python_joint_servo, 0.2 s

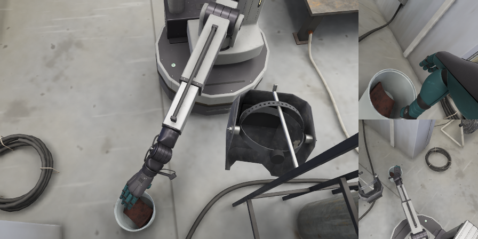R joints 30 83 171 -28 -30 34, 735 -441 276, 23 -24 -94, 64 -69 33, 93, tips 15 -12 121, 21 106 118, 4 107 122, -12 108 118, -28 104 97. Torso joints 12. Camera 900 -301 1433, -39 6 -92, 12 99 1
arm.servo_j([0.530, 1.442, 0.171, -0.483, -0.532, 0.594])
arm.gripper.move(0.093)
arm.move_thumb(0.015, -0.012, 0.121)
arm.move_index(0.021, 0.106, 0.118)
arm.move_middle(0.004, 0.107, 0.122)
arm.move_ring(-0.012, 0.108, 0.118)
arm.move_little(-0.028, 0.104, 0.097)
torso.move(0.012)

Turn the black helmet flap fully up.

arm.servo_j([0.524, 1.436, 0.158, -0.555, -0.495, 0.657])
arm.move_thumb(0.015, -0.013, 0.122)
arm.move_index(0.021, 0.106, 0.117)
arm.move_ring(-0.012, 0.107, 0.118)
